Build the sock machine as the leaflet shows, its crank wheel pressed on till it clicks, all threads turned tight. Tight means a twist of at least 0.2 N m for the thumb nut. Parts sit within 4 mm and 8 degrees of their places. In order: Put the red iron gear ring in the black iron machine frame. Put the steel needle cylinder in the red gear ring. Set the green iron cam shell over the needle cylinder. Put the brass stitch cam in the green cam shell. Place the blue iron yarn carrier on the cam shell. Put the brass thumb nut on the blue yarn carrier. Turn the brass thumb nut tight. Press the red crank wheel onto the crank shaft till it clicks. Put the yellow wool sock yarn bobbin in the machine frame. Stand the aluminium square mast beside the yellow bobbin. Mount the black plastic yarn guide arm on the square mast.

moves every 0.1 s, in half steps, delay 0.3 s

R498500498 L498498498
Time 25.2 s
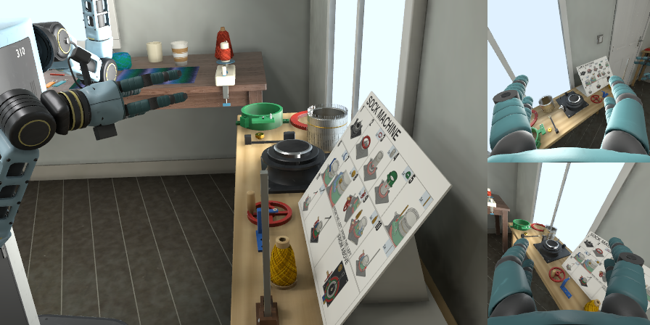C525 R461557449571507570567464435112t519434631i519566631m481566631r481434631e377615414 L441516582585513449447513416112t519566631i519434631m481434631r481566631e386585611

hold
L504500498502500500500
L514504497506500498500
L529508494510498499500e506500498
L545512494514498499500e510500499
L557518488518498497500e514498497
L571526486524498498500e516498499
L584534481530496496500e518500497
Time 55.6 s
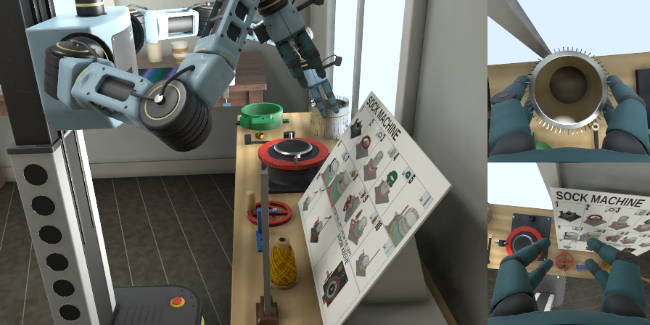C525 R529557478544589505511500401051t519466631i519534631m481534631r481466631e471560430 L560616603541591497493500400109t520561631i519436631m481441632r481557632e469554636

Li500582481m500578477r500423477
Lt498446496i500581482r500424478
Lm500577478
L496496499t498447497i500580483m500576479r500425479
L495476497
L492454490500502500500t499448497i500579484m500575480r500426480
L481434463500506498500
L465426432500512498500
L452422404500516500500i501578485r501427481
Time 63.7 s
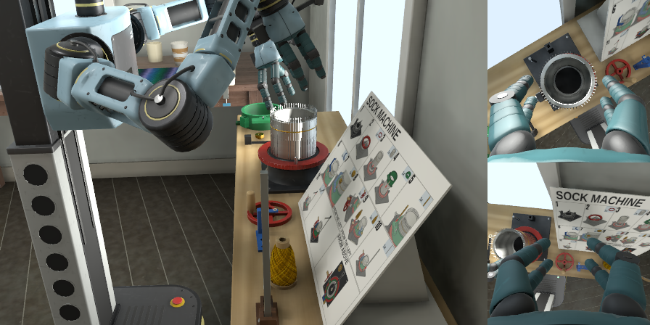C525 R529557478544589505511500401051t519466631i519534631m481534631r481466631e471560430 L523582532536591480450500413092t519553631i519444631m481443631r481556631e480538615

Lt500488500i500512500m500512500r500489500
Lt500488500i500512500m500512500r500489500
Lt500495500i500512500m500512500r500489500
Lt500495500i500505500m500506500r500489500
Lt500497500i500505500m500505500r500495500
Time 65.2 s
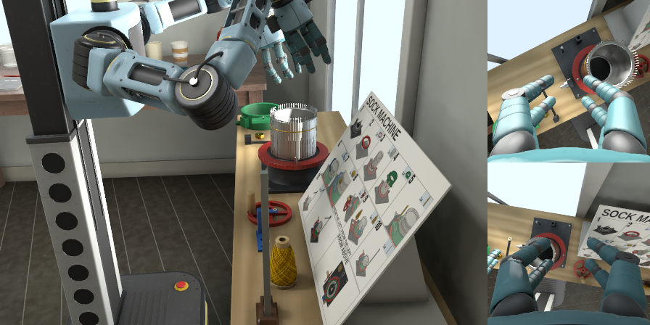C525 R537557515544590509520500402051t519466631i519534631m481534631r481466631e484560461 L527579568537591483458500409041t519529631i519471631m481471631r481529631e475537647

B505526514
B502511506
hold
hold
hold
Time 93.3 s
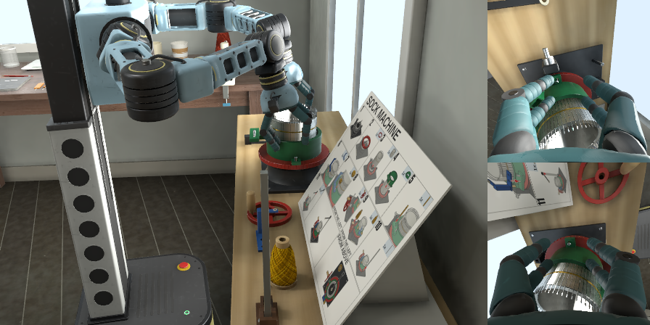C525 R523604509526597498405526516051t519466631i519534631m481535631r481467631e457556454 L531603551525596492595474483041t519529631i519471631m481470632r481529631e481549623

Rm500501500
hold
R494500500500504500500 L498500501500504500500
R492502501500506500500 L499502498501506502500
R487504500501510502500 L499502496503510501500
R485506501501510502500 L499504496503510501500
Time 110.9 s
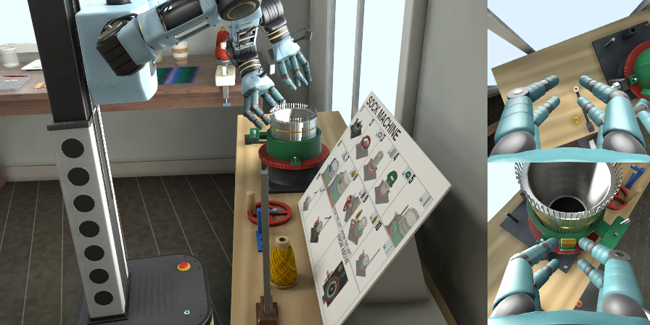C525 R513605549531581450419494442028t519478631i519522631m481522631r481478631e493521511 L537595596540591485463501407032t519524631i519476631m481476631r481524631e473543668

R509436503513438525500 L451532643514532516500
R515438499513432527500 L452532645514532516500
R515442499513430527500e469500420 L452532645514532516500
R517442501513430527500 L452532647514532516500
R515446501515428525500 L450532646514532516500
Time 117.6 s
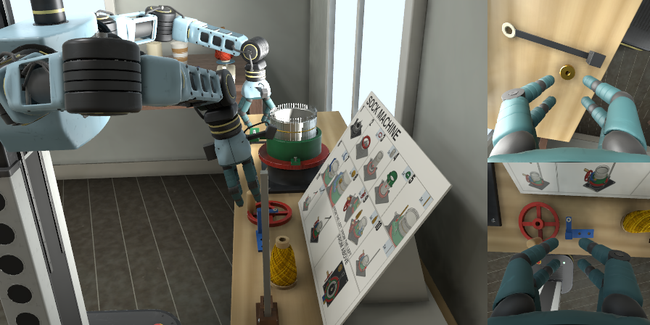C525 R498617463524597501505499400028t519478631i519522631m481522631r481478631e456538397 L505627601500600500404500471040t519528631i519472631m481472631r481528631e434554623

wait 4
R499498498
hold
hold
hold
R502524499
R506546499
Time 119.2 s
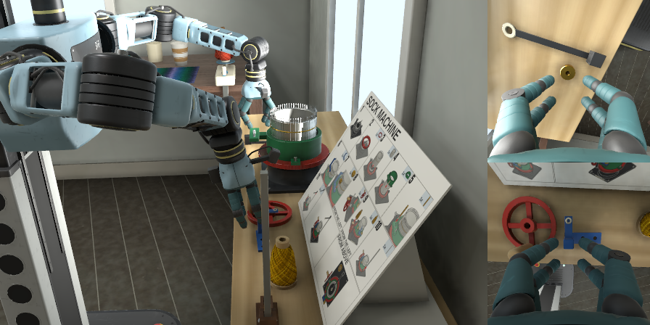C525 R499628463523597501505500400028t519478631i519522631m481522631r481478631e459542399 L505627601500600500404500471040t519528631i519472631m481472631r481528631e434554623

hold
Rt500506500i500495500r500504500
Rt500506500i500495500m500496501r500504501
Rt500506500i500495500m500496501r500504501
Rt500506500i500495500m500496500r500505500
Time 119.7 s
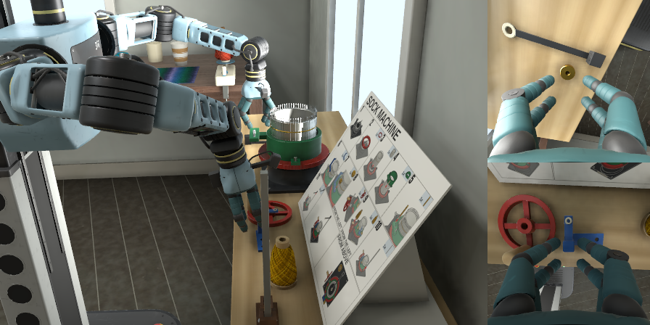C525 R499629463524597501505500400019t519483631i519518631m481519631r481481631e459542399 L505627601500600500404500471040t519528631i519472631m481472631r481528631e434554623

Rt500500499i500499500m500494500r500506500
Rt500499499m500494499r500506499
Rm500495500r500506500
Rm500495500r500506500
Rm500495500r500505500
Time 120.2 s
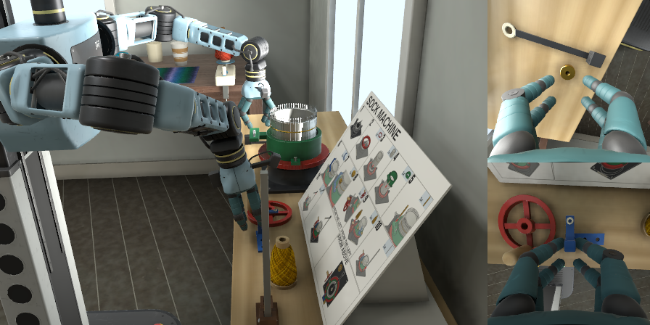C525 R499629463524597501505500400012t519487632i519515632m481513631r481488631e459542399 L505627601500600500404500471040t519528631i519472631m481472631r481528631e434554623

Rm500495500r500504500
Rt500506498i500489496m500492496r500509496
Rt500517492i500472486m500476485r500525484
Rt500527484i500460472m500464470r500537469
Rt500528482i500459469m500462467r500538466
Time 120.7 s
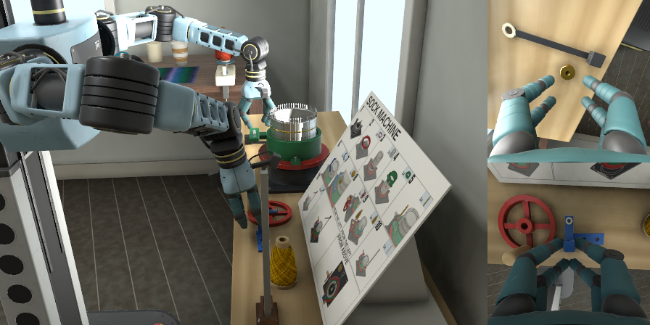C525 R499629463524597501505500400011t519487631i519514631m481507631r481494632e459542399 L505627601500600500404500471040t519528631i519472631m481472631r481528631e434554623

Rm500463468r500538467
hold
hold
R498476501
R497452508502502499500
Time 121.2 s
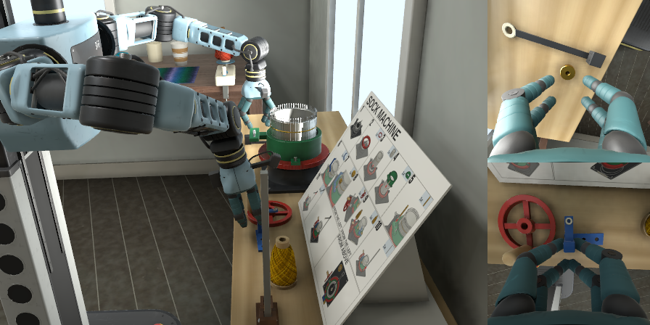C525 R499629463524597501505500400007t519489630i519512631m481505630r481496630e459542399 L505627601500600500404500471040t519528631i519472631m481472631r481528631e434554623

R498424530e502462512
R498408553
R497400582500502500500
R499400602500504500500
R496410619500504500500
R496420628500504500500
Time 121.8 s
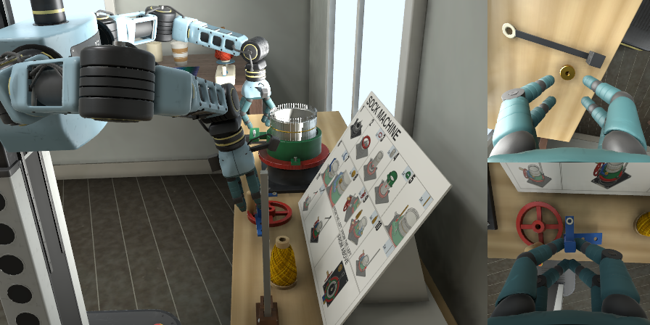C525 R499617468524597502504501400007t519489629i519512631m481505630r481496630e460536402 L505627601500600500404500471040t519528631i519472631m481472631r481528631e434554623

R495430635500504500500e539466619
R494432638500504500500e531470626
R495434638502504499500e521472629
R495434638502504499500
R495438638502506499500
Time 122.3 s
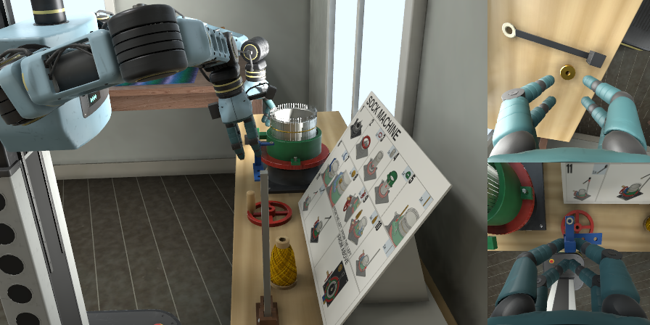C525 R499599494524597500501500400007t519489629i519512631m481505630r481496630e469528424 L505627601500600500404500471040t519528631i519472631m481472631r481528631e434554623

R495446638
R496474632502504499500
R497502621502504499500
R497528587
R498538553t500526484i500459468
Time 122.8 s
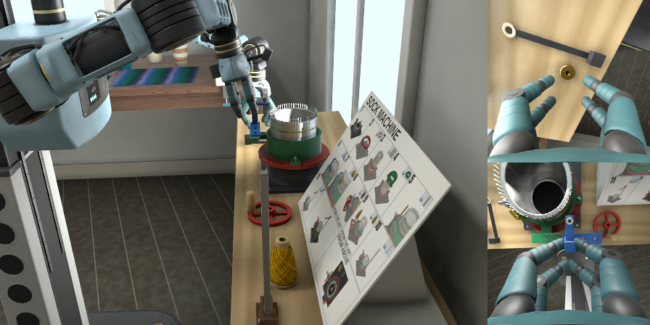C525 R498587523523597499498499400007t519489629i519512631m481505630r481496630e469525452 L505627601500600500404500471040t519528631i519472631m481472631r481528631e434554623

R499532521
hold
hold
hold
R499500498502500499500
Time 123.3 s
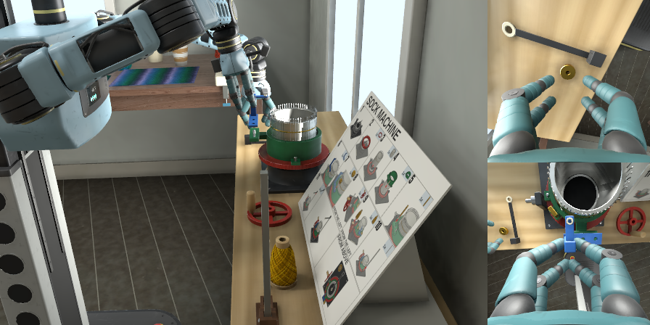C525 R498592538523597499496500400007t519489629i519512631m481505630r481496630e468530465 L505627601500600500404500471040t519528631i519472631m481472631r481528631e434553623

hold
R498498496
hold
hold
R498500496497500499500
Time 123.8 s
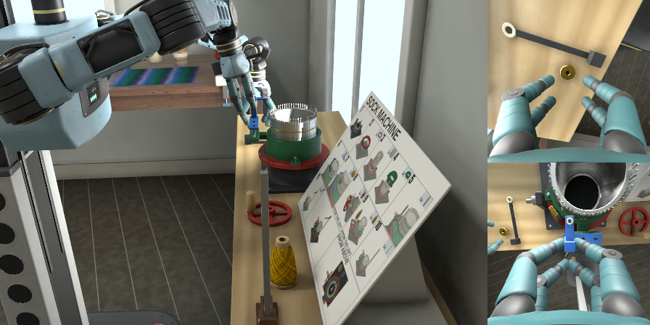C525 R498592538523597500496501400007t519489629i519512631m481505630r481496630e468530464 L505627601500600500404500471040t519528631i519472631m481472631r481528631e434554623

R498504496493500499500
R496508497490500498500
R496510497490500498500
R496510497
R498508496
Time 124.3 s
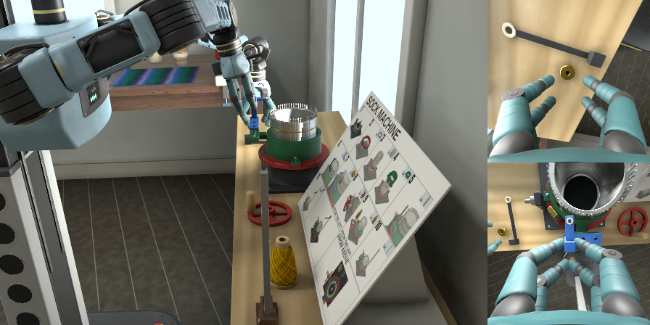C525 R498593538524597497496498400007t519489629i519512631m481505630r481496630e468530466 L505627601500600500404500471040t519528631i519472631m481472631r481528631e434554623

R498508496
R498508496
R496510497
R496512497
R496512497
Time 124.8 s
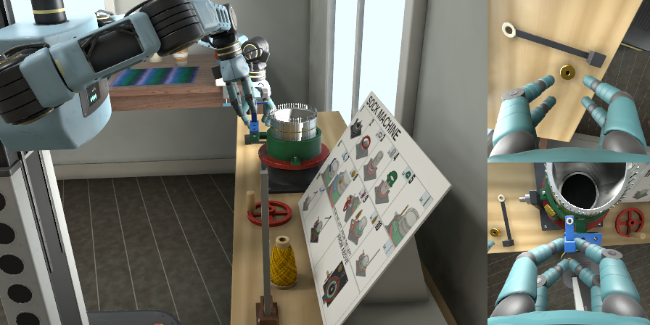C525 R498595538524597494496495400007t519489629i519512631m481505630r481496630e467531467 L505627601500600500404500471040t519528631i519472631m481472631r481528631e434553623

R499512498
R499510498
hold
R496502497
hold
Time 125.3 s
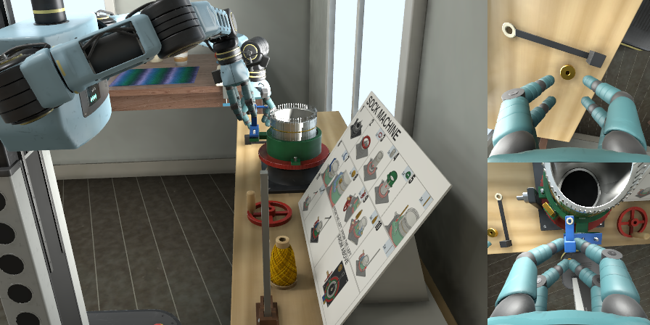C525 R498598538524597494496495400007t519489629i519512631m481505630r481496630e468532467 L505627601500600500404500471040t519528631i519472631m481472631r481528631e434554623

Rt500526485i500459467
hold
Rt500520489i500466477m500470478r500531477
Rt500507497i500487494m500489494r500512494
Rt500499500i500501500m500501500r500499500
Rt500497500i500503500m500503500r500497500
Rt500495500i500505500m500504500r500495500
Rt500491501i500507500m500510500r500488500
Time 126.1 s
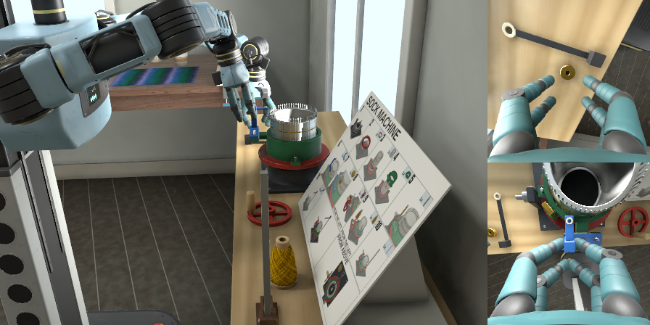C525 R498598538524597494496495400008t519488630i519513631m481506630r481495630e468532467 L505627601500600500404500471040t519528631i519472631m481472631r481528631e434554623

Rt500493501m500510500
Rt500498501i500502500r500491500
Rm500505501
Rt500501500
hold
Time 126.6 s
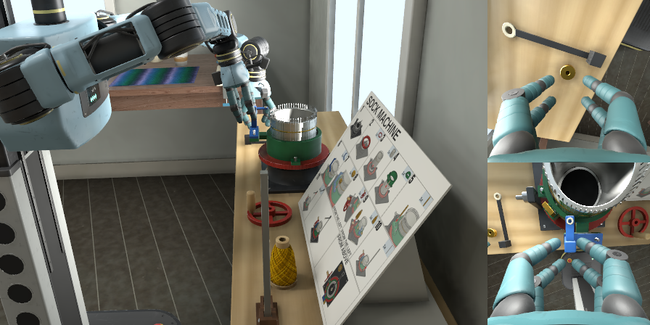C525 R498599538524597494496495400025t519480631i519521631m481516630r481484631e468532467 L505627601500600500404500471040t519528631i519472631m481472631r481528631e434554623

Rm500501500
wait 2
R496480500 L499520498499502498500
R494462501 L501542497
R492448502 L501550497
R491450500 L501542497
R493466499501500502500
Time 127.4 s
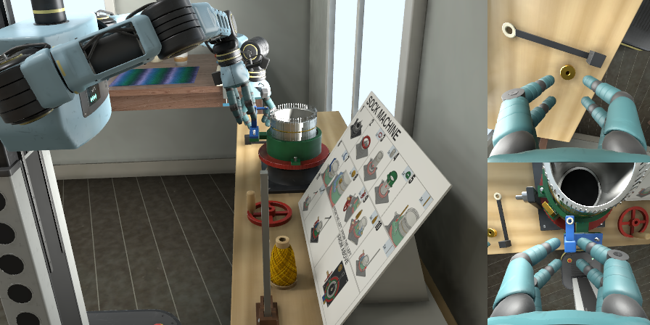C525 R498597538524597494496495400023t519481631i519520631m481520631r481481631e467531467 L505628601500600500404500471040t519528631i519472631m481472631r481528631e435554622

R495482498 L499510498
hold
hold
hold
Lt500496500i500505500m500505500r500495500
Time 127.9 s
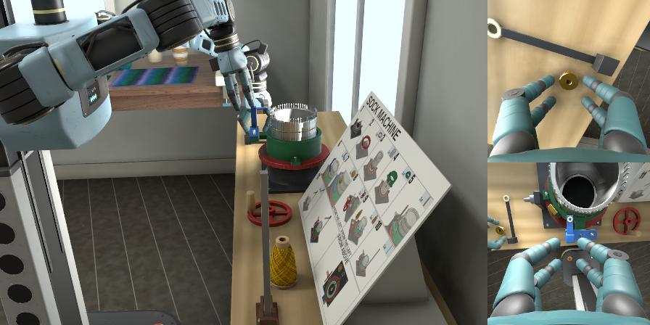C525 R497590538523597495496495400023t519481631i519520631m481520631r481481631e467529467 L506635601500600499404500472040t519528631i519472631m481472631r481528631e436556622

hold
Lt500496500i500505500r500495500
Lt500496500i500505500m500504500r500495500
Lt500496500i500505500m500504500r500495500
Lt500496500i500505500m500504500r500495500
Lt500496500i500505500m500504500r500495500
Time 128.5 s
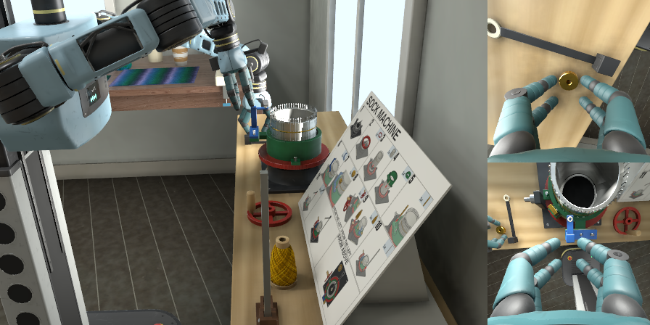C525 R497590538523597494496495400023t519481631i519520631m481520631r481481631e467529467 L506635601500600499404500472031t519523631i519477631m481476631r481524631e436556622

Lt500501500i500499500m500504500r500495500
Li500499500m500504500r500495500
Lm500504500r500495500
Lm500504500r500495500
Lm500504500r500495500
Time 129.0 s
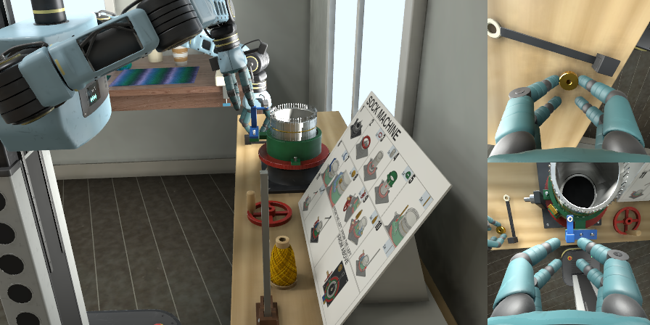C525 R497590538523597494496495400023t519481631i519520631m481520631r481481631e467529467 L506635601500600499404500472026t519521631i519479631m481482631r481516631e436556622

Lm500501500r500495500
Lm500498500r500495500
Lr500495500
Li500501500m500500501r500497500
Lt500492498i500513496m500513496r500490495
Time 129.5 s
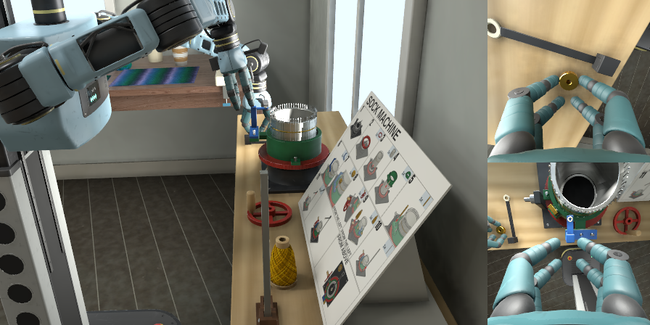C525 R497590538523597494496495400023t519481631i519520631m481520631r481481631e467529467 L506635601500600499404500472027t519522631i519479631m481486631r481509631e436556622

Lt500496500i500506500m500504500r500498500
Lt500501500i500500499m500504500
Li500499500m500503501
hold
Lm500505500
